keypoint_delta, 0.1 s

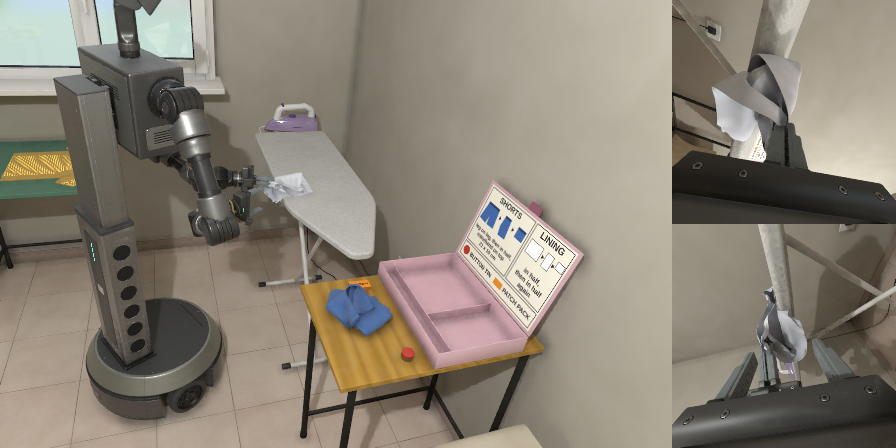R -214 963 1681, 62 7 78, -4 100 -6, 77. L -178 924 1775, 99 4 14, 1 -98 18, 2. Base. Camera 1049, 5 53 85, 100 -9 0

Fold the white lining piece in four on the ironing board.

R498504505505496494506497497 L499491505499503507500494505 B500500500
